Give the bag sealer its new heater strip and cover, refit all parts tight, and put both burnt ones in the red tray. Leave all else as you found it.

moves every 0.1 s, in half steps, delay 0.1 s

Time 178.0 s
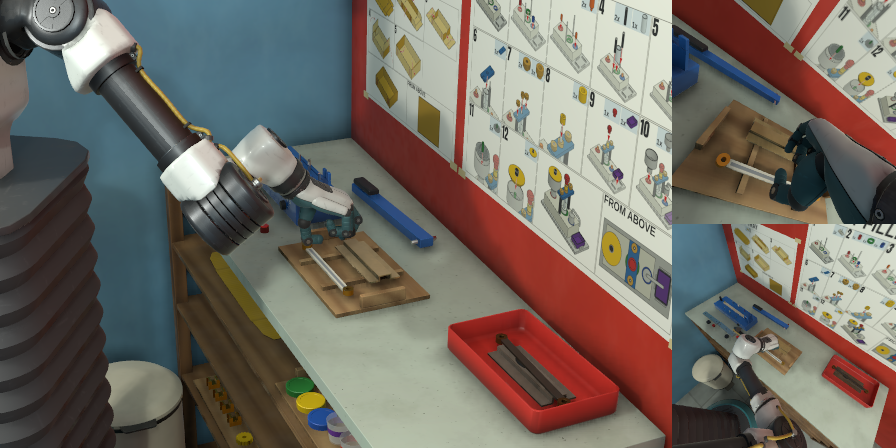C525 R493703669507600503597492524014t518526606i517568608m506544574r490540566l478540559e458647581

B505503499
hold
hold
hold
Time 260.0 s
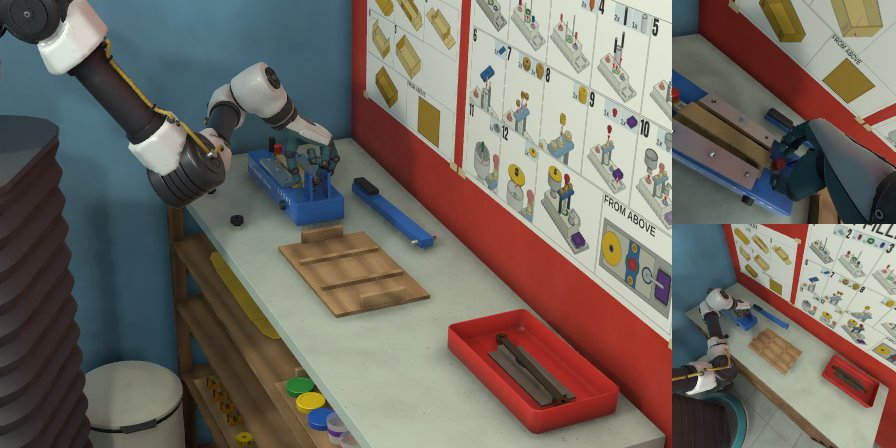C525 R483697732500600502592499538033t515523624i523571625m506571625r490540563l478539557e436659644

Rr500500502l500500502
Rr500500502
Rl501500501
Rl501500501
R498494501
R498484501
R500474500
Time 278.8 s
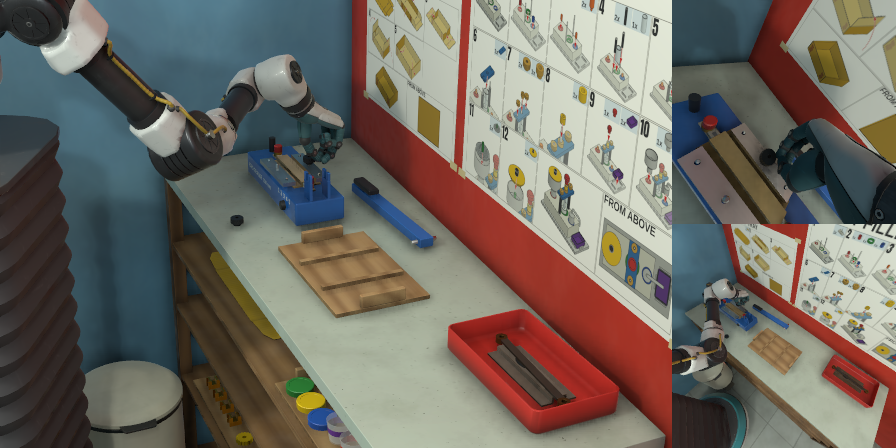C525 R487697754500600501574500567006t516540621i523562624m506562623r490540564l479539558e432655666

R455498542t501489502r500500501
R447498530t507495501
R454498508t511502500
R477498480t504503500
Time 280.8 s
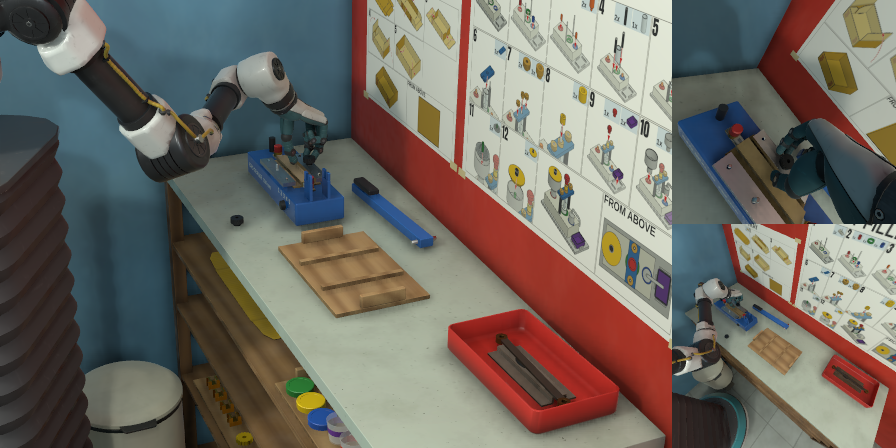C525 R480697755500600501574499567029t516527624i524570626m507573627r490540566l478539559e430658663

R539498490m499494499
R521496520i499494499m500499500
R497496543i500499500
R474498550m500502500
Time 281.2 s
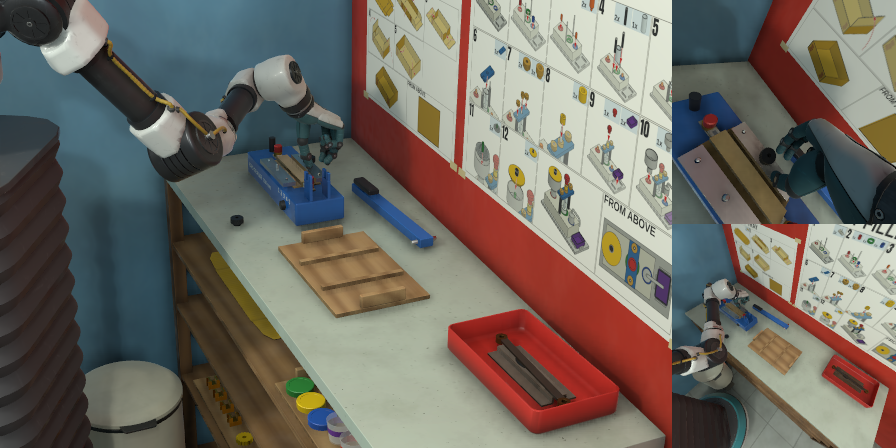C525 R487697754500600500574500567023t515527625i523566625m506566625r490540566l478539559e432655667

R459498541m500501500
R448496527
R455496504t510508499
R473498475
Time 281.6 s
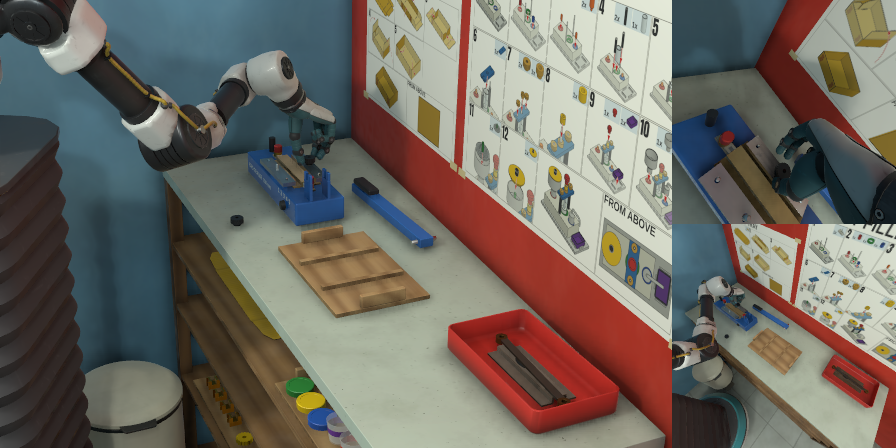C525 R480697761500600500574500567026t514525625i524566625m506567625r490540566l478539559e426657671

R498498454t501501500
R521496447t499499500
R539498452
R546500466m499491498
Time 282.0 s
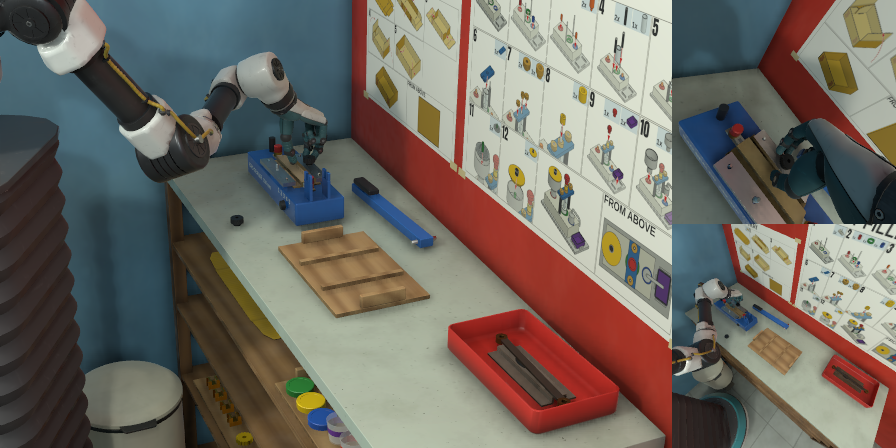C525 R480697755500600501574499567029t516527624i525570626m507574627r490540566l478539559e430658663

R539498491m499493499
R524496522i498493499m500499500
R500494544i500498499
R477498552i500500499
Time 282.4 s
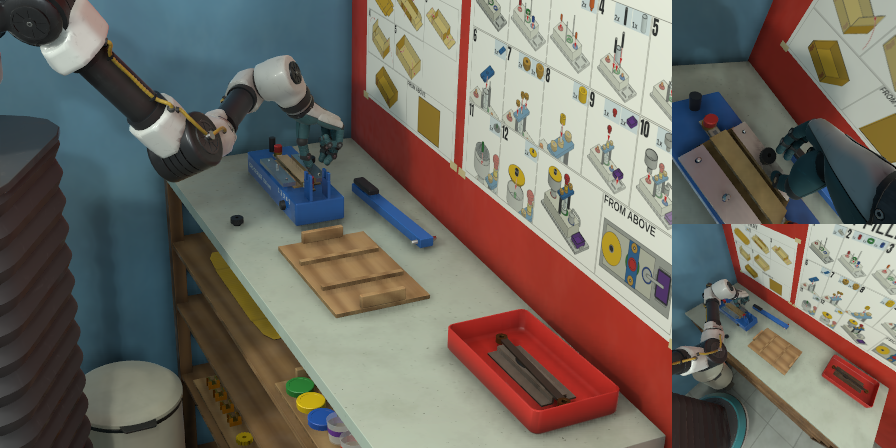C525 R487697754500600500574500567023t516527624i523566625m506566625r490540566l478539559e432655667

R459498541i500501500m500501500
R447496526
R451496503t511508500
R469498474t505506500
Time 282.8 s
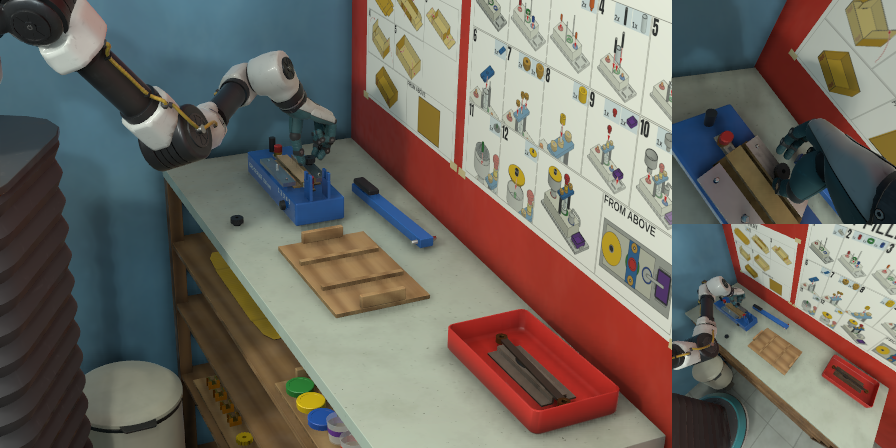C525 R480697761500600500574500567027t514525624i523566625m506567625r490540566l478539559e426657671

R496498455t501502500
R521496447t499500500
R541498451
R548500466t499499500m499490497
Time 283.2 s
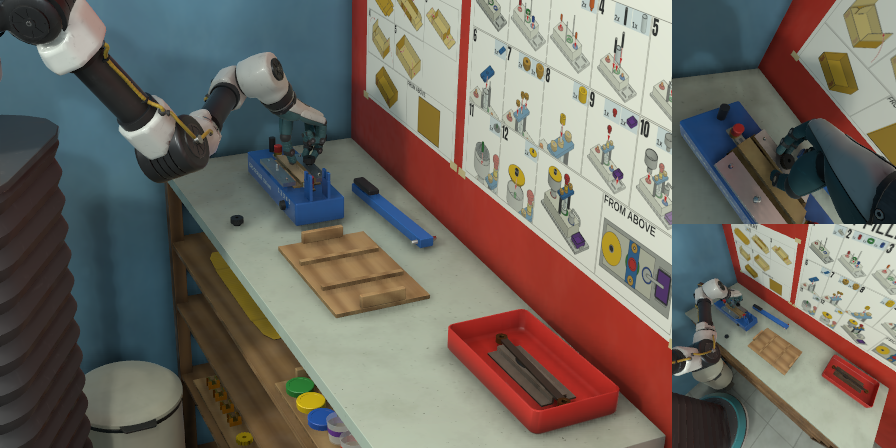C525 R480697755500600501574499567029t516528624i524570626m507574627r490540566l478539559e430658663

R543500490m499492498
R526498521i499493499m500498500
R500494546i500499500m500501501
R475496552
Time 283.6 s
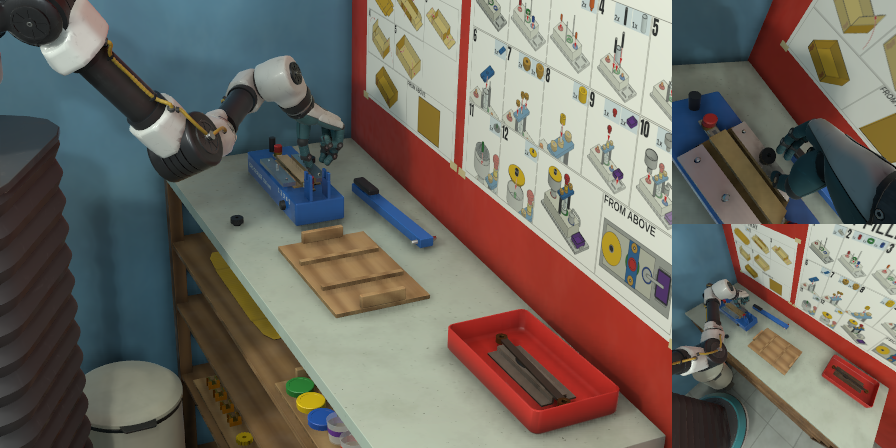C525 R487698754500600500574500567023t515527624i523566625m506565625r490540566l478539559e432655667

R459496541
R447496526
R451496503t511508500
R469498474t506507500
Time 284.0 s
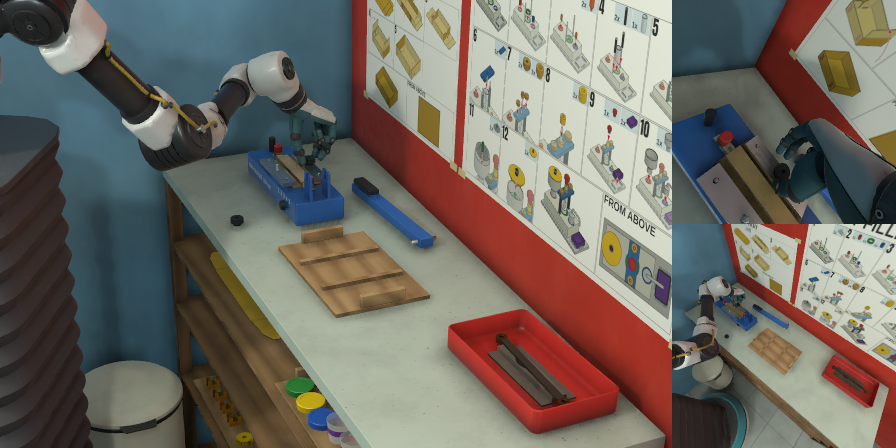C525 R480697761500600500574500567027t513524625i523566625m506566626r490540566l478539559e426657671

R493498454t501502500
R520496445t499500500
R540498449
R550500467t499499500m499490497
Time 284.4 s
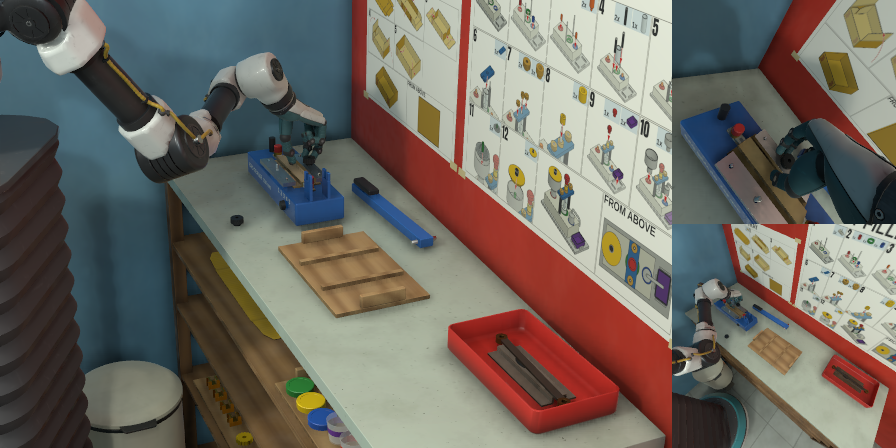C525 R480697755500600501574499567030t516528624i525570626m507575628r490540566l478539559e430658663

R542500493i498493499m499492497
R526498523i499493499m500498499
R500494544i500498500m500501501
R477496552i500501500
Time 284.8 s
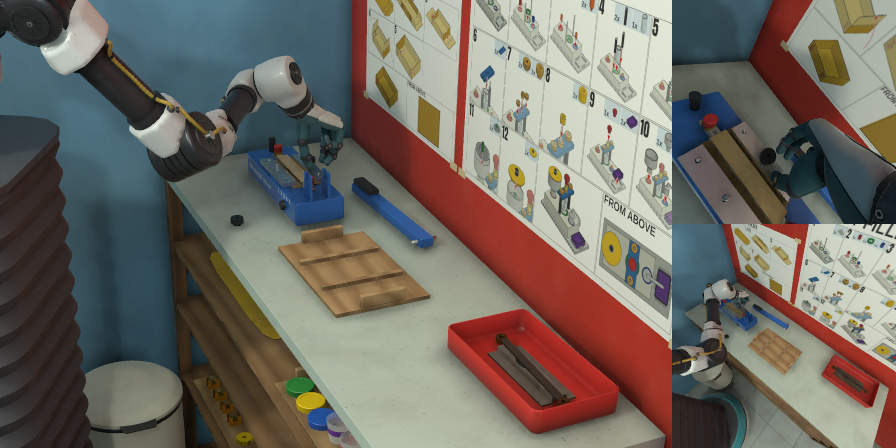C525 R487698754500600500574500567023t515527624i524566625m506565625r490540566l478539559e432655667

R459498541i500501500
R445496526
R448496502t512508500
R469496474t506507499
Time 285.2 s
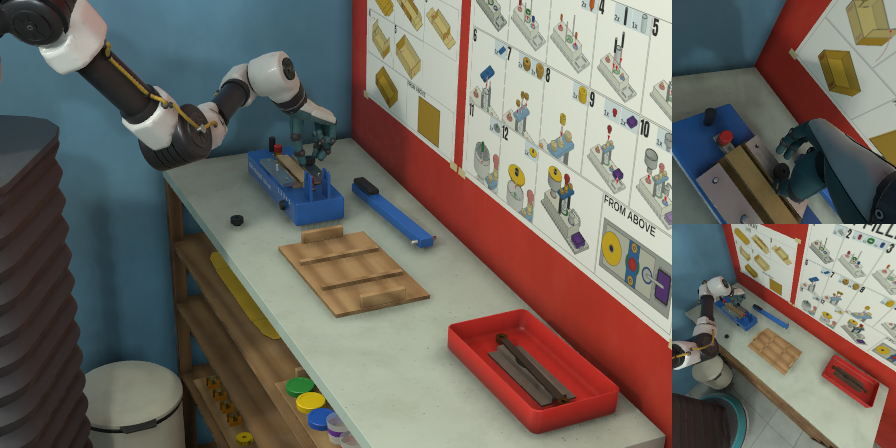C525 R480697761500600500574500567027t513524625i524567625m506567626r490540566l478539559e426657671

R495498453t501502500
R521496447t499500500
R541500451t498499500m499495498
R548500467m499489497
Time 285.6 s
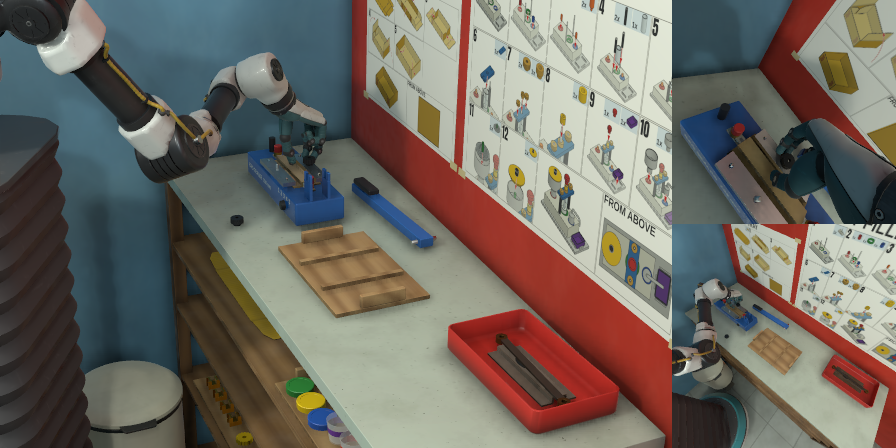C525 R480697755500600501574499567030t516527624i525570626m507575628r490540566l478539559e430658663

R542500480m499492497
Ri498493499m500499500
Ri500498499
Rm500502501
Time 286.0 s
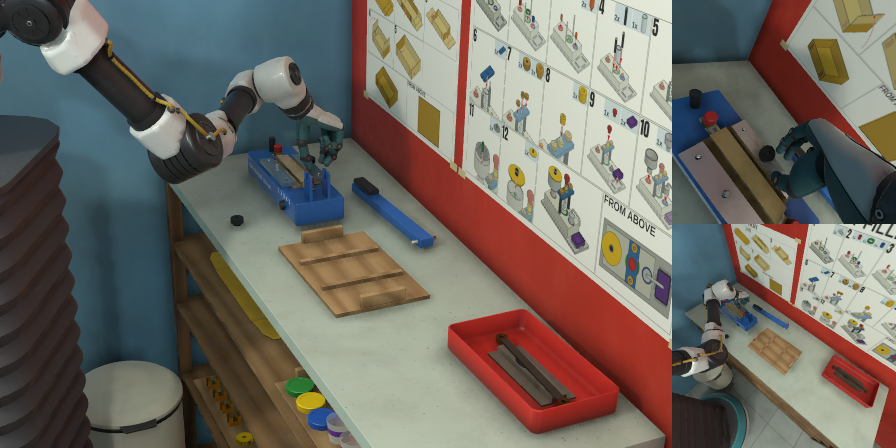C525 R487698751500600500574500567024t515527624i523566625m506565625r490540566l478539559e433656662

R498496501i500501500m500501500
R499496504
R502498520
R500498538
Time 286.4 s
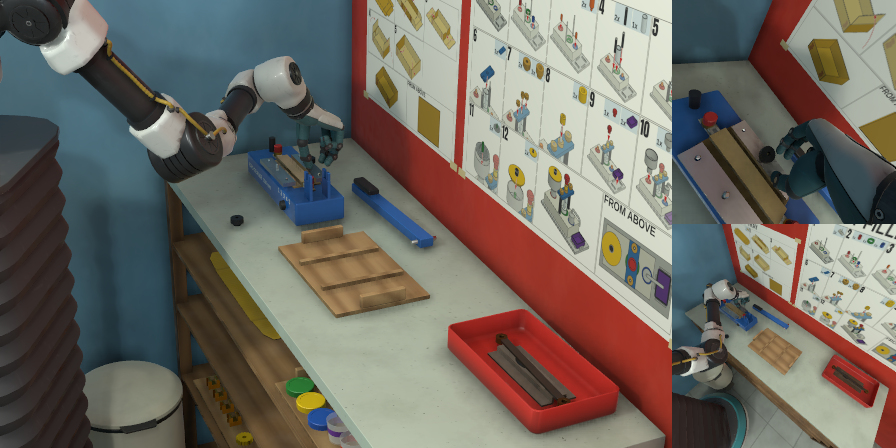C525 R487698752500600500574500567025t515527624i523567625m506567625r490540566l478539559e433656664

R484498549
R467496547
R450496533t504503500
R444496516t511506500
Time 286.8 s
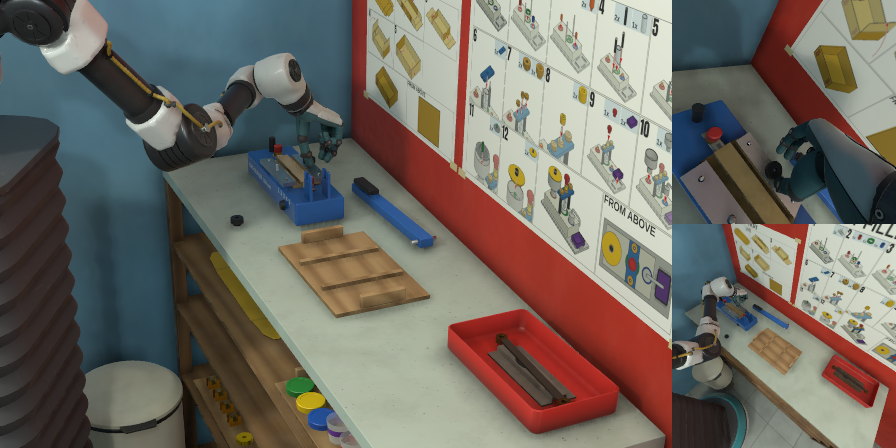C525 R484698759500600499574500567032t505520624i523567625m506567625r490540566l478539559e428655672

R459496490t512510499
R479498463500500500500t503504499
R509498449t499500500
R529496448
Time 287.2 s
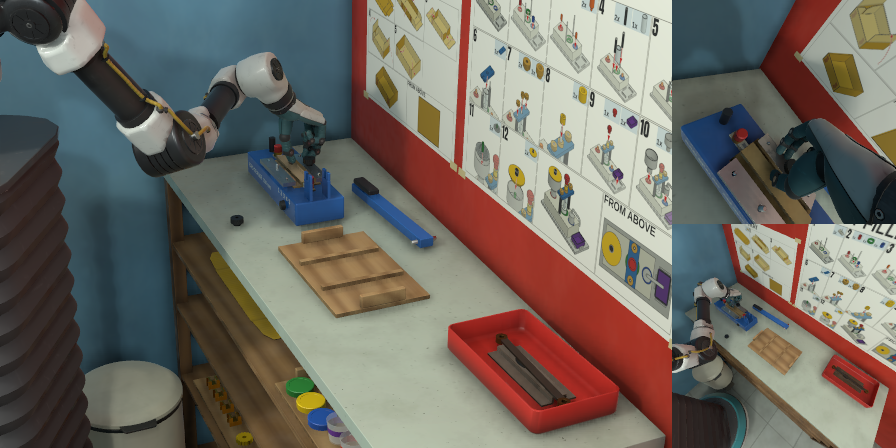C525 R477698758500600501574499567025t517528624i523567625m507570626r490540566l478539559e427658666

R547500457m499493498
R548500478m499490498
R535500505i498493499m500496499
R516494535m500499500
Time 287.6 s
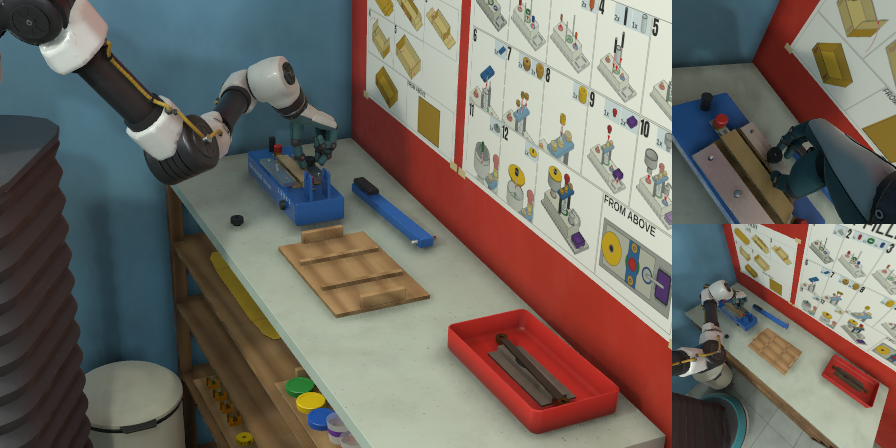C525 R485698752500600500574500567025t515527624i524568625m506566625r490540566l478539559e433656663

R486494549i500499500m500501500
R465496549m500502500
R450498533i501501500
R447496517t510506500
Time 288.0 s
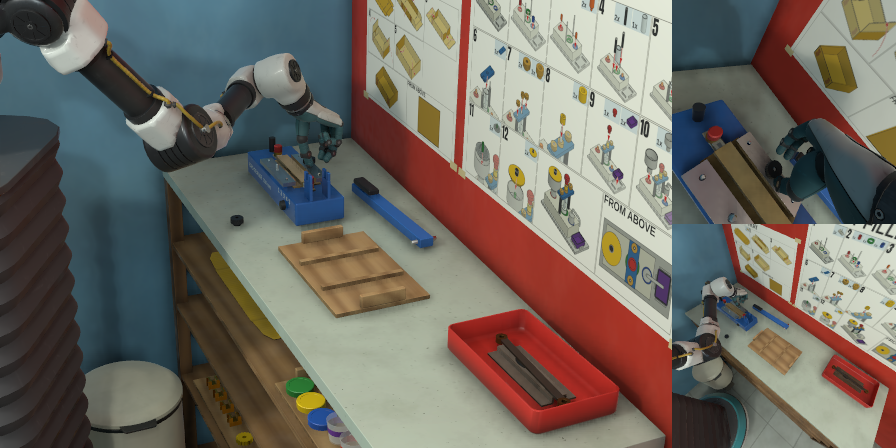C525 R484698759500600499574500567032t506519624i523566625m506567625r490540566l478539559e428655672

R463496489t509510499
R482498464t502503500
R509498449t499500500
R529496448m500499500
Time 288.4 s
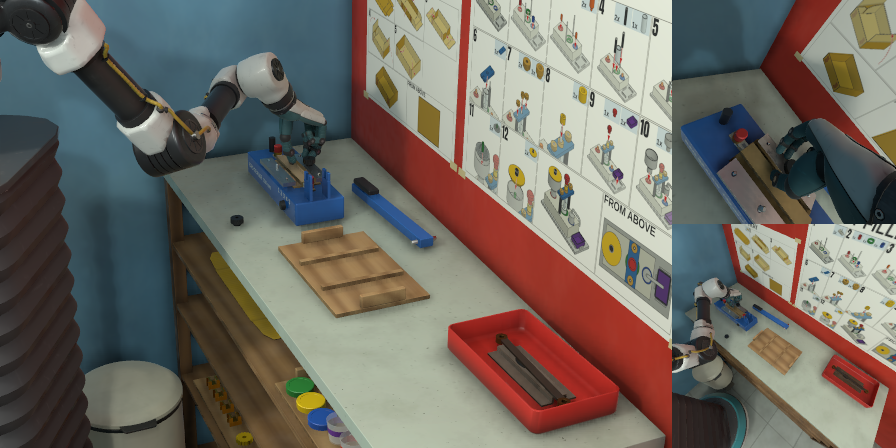C525 R478698758500600501574499567025t517528624i524567625m507570626r490540566l478539559e427658666

R545498458m499493499
R546498479i499497500m499491498
R532498508i498493499
R513496534m500500499
